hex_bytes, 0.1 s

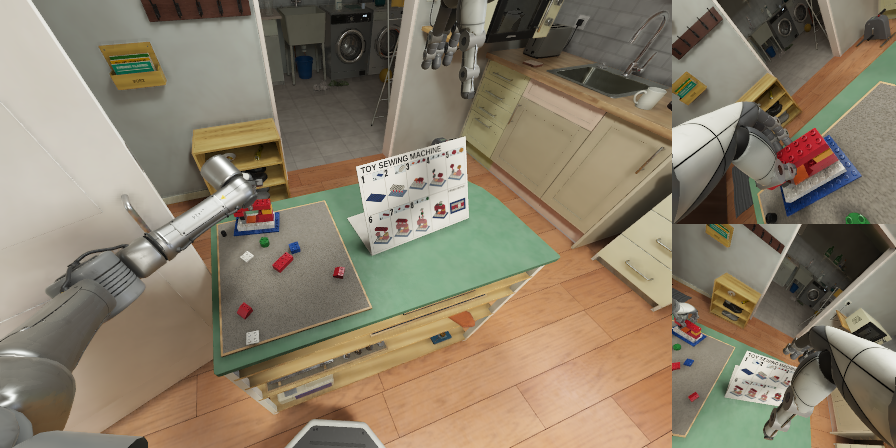R 168 145 442, 0 100 0, -11 0 99, 104, tips 9 -10 133, 25 112 135, 6 113 135, -11 113 131. L -288 617 656, 0 100 1, 13 0 -99, 25, tips 15 -30 134, 26 -71 135, 6 -71 135, -12 -47 60. Base. Camera 735, 0 74 67, 100 0 0

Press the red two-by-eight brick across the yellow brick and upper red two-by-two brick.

8008008008008008000008008008008008008008008008008008008007FE80580C7FE7FF83CE56800800800800800800800800800800800800800800800
